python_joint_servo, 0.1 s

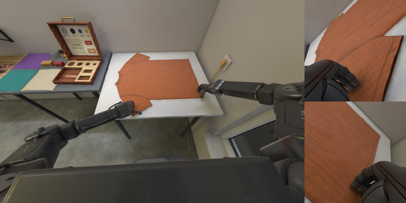R joints 80 54 -123 72 -119 17 -130, 588 -394 802, 0 0 -100, 100 -1 0, 40, tips 13 13 104, 18 65 105, 3 66 105, -10 66 102, -23 67 92. L joints 37 39 -73 110 12 -73 72, 468 112 801, 0 0 -100, -100 1 0, 39, tips 13 -13 104, 18 -65 105, 3 -65 105, -10 -66 102, -23 -67 92. Torso joints 756. Base. Head -3 56. Camera 125 -5 1414, 55 -3 -83, -5 -100 0
right.servo_j([1.398, 0.937, -2.145, 1.253, -2.083, 0.296, -2.264])
right.gripper.move(0.040)
right.move_thumb(0.013, 0.013, 0.104)
right.move_index(0.018, 0.065, 0.105)
right.move_middle(0.003, 0.066, 0.105)
right.move_ring(-0.010, 0.066, 0.102)
right.move_little(-0.023, 0.067, 0.092)
left.servo_j([0.651, 0.679, -1.266, 1.918, 0.206, -1.266, 1.262])
left.gripper.move(0.039)
left.move_thumb(0.013, -0.013, 0.104)
left.move_index(0.018, -0.065, 0.105)
left.move_middle(0.003, -0.065, 0.105)
left.move_ring(-0.010, -0.066, 0.102)
left.move_little(-0.023, -0.067, 0.092)
torso.move(0.756)
base.move(0.000, 0.000, 0.000)
head.move(-0.052, 0.980)

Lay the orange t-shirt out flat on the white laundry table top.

right.servo_j([1.391, 0.932, -2.142, 1.244, -2.087, 0.291, -2.261])
right.gripper.move(0.039)
right.move_thumb(0.013, 0.014, 0.104)
right.move_index(0.018, 0.066, 0.105)
right.move_ring(-0.010, 0.067, 0.102)
left.servo_j([0.648, 0.679, -1.268, 1.911, 0.201, -1.257, 1.264])
left.gripper.move(0.040)
left.move_ring(-0.010, -0.067, 0.102)
